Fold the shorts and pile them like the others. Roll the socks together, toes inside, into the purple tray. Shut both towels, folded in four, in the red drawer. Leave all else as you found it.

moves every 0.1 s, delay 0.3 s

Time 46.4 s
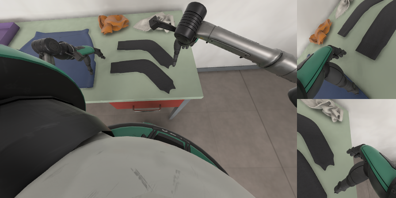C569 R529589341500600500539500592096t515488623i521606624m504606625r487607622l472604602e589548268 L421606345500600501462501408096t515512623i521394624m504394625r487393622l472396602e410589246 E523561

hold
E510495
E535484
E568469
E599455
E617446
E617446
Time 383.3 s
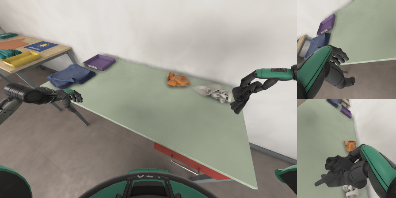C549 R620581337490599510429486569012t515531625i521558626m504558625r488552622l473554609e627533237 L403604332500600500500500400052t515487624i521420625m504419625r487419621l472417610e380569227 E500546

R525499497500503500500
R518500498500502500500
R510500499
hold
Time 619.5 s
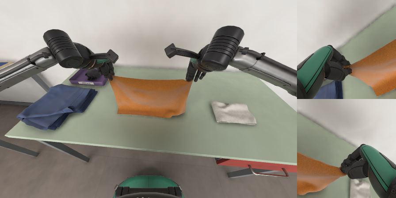C548 R543562337506598520529479593000t516542624i522552626m504551626r489542619l472549609e609544273 L457564345501598521491521403000t516461624i521449626m503454624r488453621l472451610e383545267 E500540

R501512513505500499500 L501513513504500500500
R501512512505500499500 L501512512504500500500
R501512511504500499500 L501513512504500499500
R501512511504500499500 L501513512505500499500
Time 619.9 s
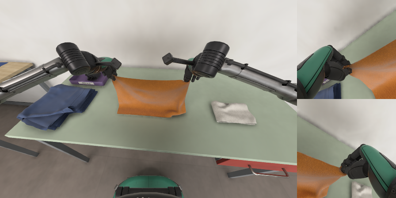C548 R543567343509596526528473592000t516542624i522552626m504551626r489542619l472549609e609547273 L457569351503596528492528404000t516461624i522449626m503454624r488453621l472451610e384548267 E500540

R500513512504500499500 L501513511505500500500
R501514512505500499500 L501513511505500500500
R501513511505500499500 L501513511504500499500
R501513511504500499500 L501513511504500499500
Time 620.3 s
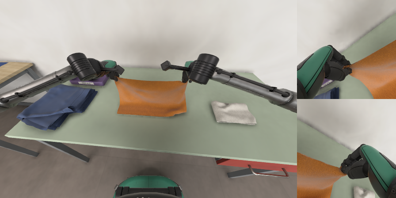C548 R544572349510594533528466590000t516542624i522552626m504551626r489542619l472549609e608549273 L458575357503594534492534406000t516461624i522449626m503454624r488453621l472451610e385551268 E500540

R500513511504500499500 L501513511505500500500
R500513511504500499500 L501514511505500500500
R501513510504500499500 L501513510504500500500
R501511509504500499500 L500511509503500500500
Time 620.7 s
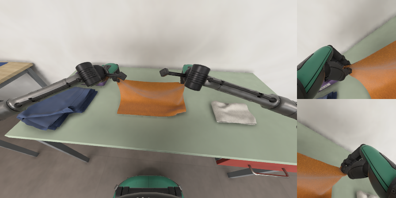C548 R544577354512592538527461588000t516542624i522552626m504551626r489542619l472549609e607552273 L458580362504592539492539408000t516461624i522449626m503454624r488453621l472451610e387554268 E500540

R501508506 L500508506503500499500e502502501
R500506504502500500500 L500506504
R500503502502500500500
L501501500501500500500
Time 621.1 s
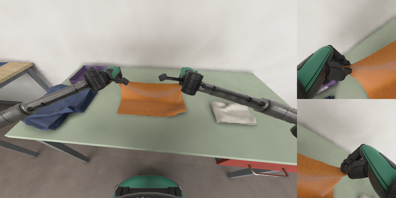C548 R545583359513590542526456586000t516542624i522552626m504551626r489542619l472549609e606555273 L458586366504590544492544411000t516461624i522449626m503454624r488453621l472451610e388557268 E500540

L500500500
hold
hold
hold
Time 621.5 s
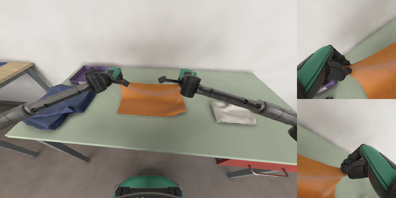C548 R545585361514588545526453584000t516542624i522552626m504551626r489542619l472549609e605556273 L459588368504588547492547412000t516461624i522449626m503454624r488453621l472451610e389558269 E500540

hold
hold
hold
hold
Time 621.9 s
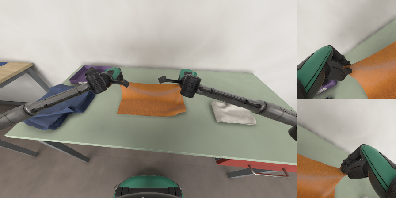C548 R545585361514588545526453584000t516542624i522552626m504551626r489542619l472549609e605556273 L459588368504588547492547412000t516461624i522449626m503454624r488453621l472451610e389558269 E500540

hold
R500499503501500500500 L500499503
R501499507 L501498507501500500500
R501499512502500499500 L501498512503500500500
R501498515503500499500 L501498515503500500500
R501499516504500499500 L501499516503500499500
R501499517504500499500 L502499517504500499500
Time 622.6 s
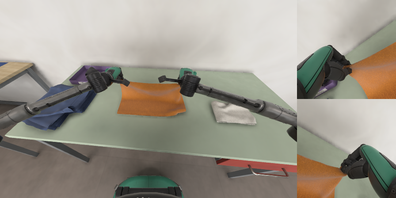C548 R545585363514588546526452584000t516542624i522552626m504551626r489542619l472549609e605556274 L459587370504588548492548413000t516461624i522449626m503454624r488453621l472451610e389558269 E500540

R502500517504500499500 L502500517504500500500
R502499518504500499500 L502500517504500500500
R501500518504500499500 L501500517504500500500
R501501517504500499500 L501501517504500500500
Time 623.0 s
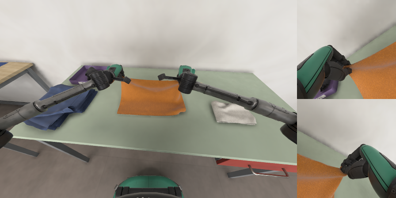C548 R545585370515585550525448582000t516542624i522552626m504551626r489542619l472549609e603556276 L459587377505585552492552415000t516460624i522449626m503454624r488453621l472451610e392560272 E500540

R501501515503500499500 L501501516503500499500
R501501513503500499500 L501501514503500499500e507501507
R501500511e496498504 L501501510
R501501508502500500500 L501500507502499500500
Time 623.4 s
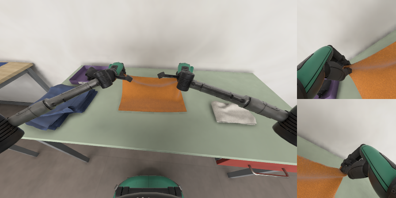C548 R546585377517583554524443579000t516542624i522552626m504551626r489542619l472549609e600558278 L460587385505583556492556418000t516460624i522449626m503454624r488453621l472451610e396562275 E500540

L501499504
R500501500
hold
hold
